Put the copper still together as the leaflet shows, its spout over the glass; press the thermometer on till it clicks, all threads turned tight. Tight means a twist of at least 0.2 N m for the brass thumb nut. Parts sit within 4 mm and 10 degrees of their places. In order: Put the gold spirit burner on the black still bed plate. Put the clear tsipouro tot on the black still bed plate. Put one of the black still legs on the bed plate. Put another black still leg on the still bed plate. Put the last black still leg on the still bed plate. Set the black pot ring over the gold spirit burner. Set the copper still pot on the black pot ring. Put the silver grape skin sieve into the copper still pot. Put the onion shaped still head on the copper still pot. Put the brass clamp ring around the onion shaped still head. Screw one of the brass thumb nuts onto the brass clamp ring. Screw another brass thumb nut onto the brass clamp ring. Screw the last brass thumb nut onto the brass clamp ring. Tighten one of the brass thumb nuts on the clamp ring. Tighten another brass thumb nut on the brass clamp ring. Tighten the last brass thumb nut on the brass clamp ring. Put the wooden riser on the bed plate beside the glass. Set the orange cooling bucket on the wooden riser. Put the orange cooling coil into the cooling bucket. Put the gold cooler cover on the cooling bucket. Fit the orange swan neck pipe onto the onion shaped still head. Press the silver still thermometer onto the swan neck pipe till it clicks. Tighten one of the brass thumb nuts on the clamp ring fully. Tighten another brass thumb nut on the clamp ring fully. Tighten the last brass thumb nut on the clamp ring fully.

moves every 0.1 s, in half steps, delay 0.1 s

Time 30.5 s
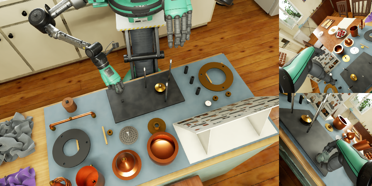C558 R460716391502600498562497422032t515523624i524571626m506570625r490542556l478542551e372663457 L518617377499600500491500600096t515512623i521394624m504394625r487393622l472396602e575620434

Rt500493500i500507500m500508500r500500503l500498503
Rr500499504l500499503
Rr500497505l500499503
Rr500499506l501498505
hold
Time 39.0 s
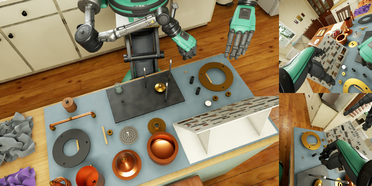C558 R542675406502600500593498463009t516533624i524558626m506557626r490543556l478542551e437654415 L576646386496599487529514595096t515512623i521394624m504394625r487393622l472396602e618641482

R448470423500502500500
R442488415
R440496411
R444502415
R451508427
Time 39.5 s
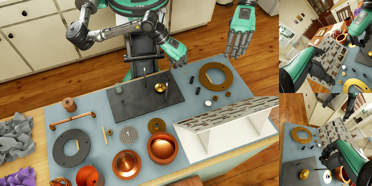C558 R528667385502600500593498462009t516533624i524558626m506557626r490543556l478542551e429651415 L576646386496599487529514595096t515512623i521394624m504394625r487393622l472396602e618641482

R465512447
R479512470t500511497
R490510488
R496504496
R500500500
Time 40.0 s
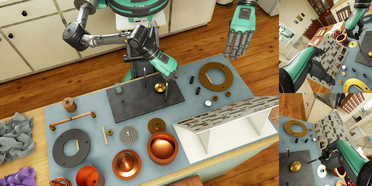C558 R519670372502600500593498462009t515533624i524558626m506557625r490543556l478542551e426653416 L576646386496599487529514595096t515512623i521394624m504394625r487393622l472396602e618641482

hold
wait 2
R502502504500500498500
R502504506
R502508504500502498500
R502512502500502498500
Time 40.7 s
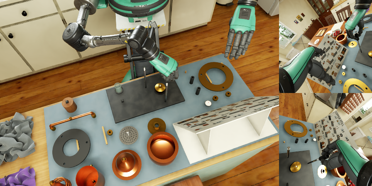C558 R519671373503600500593497462009t515533624i524558626m506557625r490543556l478542551e425654416 L576646386496599487529514595096t515512623i521394624m504394625r487393622l472396602e618641482

R500518502500500498500
R498520502502498498500t499512496i499494498m500495498
R498530500508500496500
R498544496516500494500
R496558492526500491500
